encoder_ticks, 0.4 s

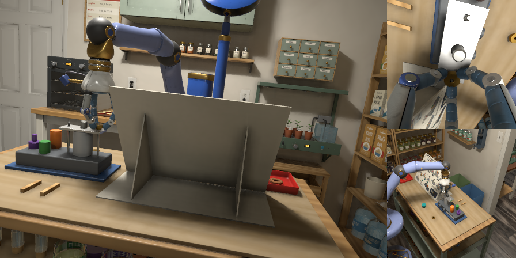R joints -23 36 -29 62 17 87 173, 596 69 156, -1 0 -100, -100 -9 1, 20, tips 0 -16 145, 14 10 146, -18 11 147. Torso joints 500. Base. Camera 1144 658 313, -87 -45 -18, -47 88 11
1786,2456,1718,2749,2236,3032,4014,20,0,-16,145,14,10,146,-18,11,147,500,0,0,2048

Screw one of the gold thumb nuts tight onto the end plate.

1786,2454,1723,2745,2232,3037,3992,21,0,-17,145,16,10,146,-19,11,147,500,0,0,2048
